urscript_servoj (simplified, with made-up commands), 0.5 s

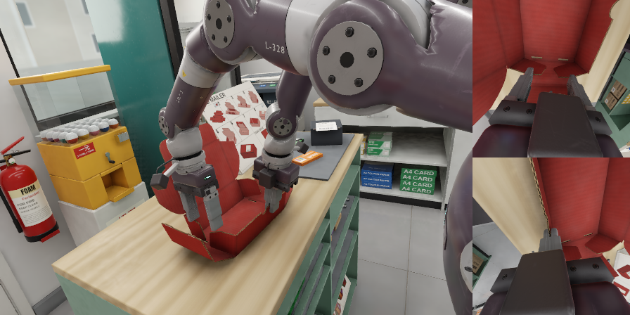R joints -22 57 -6 104 -17 14 -55, 501 -27 55, 21 1 -98, 98 6 21, 3. L joints -7 67 -5 69 0 54 -84, 570 129 83, -8 1 -100, -100 0 8, 70. Torso joints 783. Base. Camera 117 446 432, 67 -65 -37, -73 -67 -14
right: servoj([-0.3869, 0.9991, -0.1033, 1.8105, -0.3027, 0.2492, -0.9562])
right: rq_move(248)
left: servoj([-0.1174, 1.1631, -0.0925, 1.2039, 0.0004, 0.9476, -1.4578])
left: rq_move(64)
set_torso([0.783])
set_base([0.000, 0.000, 0.0000])

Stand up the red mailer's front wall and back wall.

right: servoj([-0.3832, 1.0113, -0.1048, 1.7960, -0.2907, 0.2521, -0.9436])
right: rq_move(254)
left: servoj([-0.1334, 1.1153, -0.0522, 1.2957, -0.0125, 0.7879, -1.3752])
left: rq_move(100)
set_base([0.000, 0.000, -0.0003])
